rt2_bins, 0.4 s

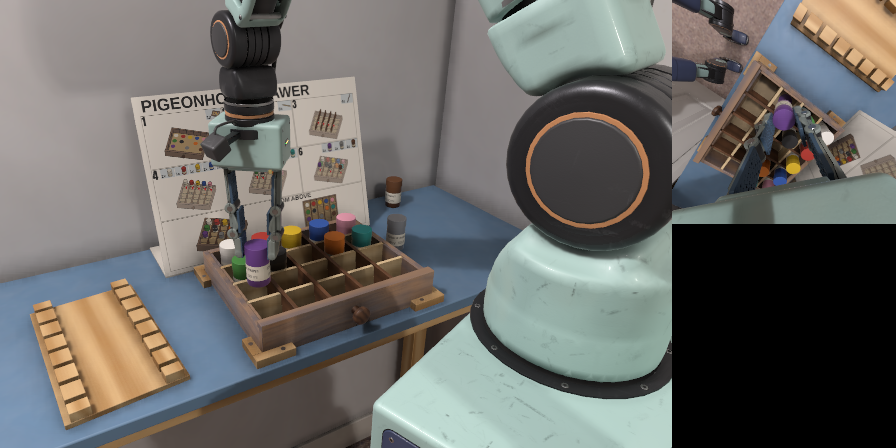R 473 -66 127, 0 0 -100, 83 55 0, 34. Camera -44 377 489, 57 -69 -44, -76 -65 2

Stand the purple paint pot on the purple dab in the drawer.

0 128 128 124 128 128 128 253
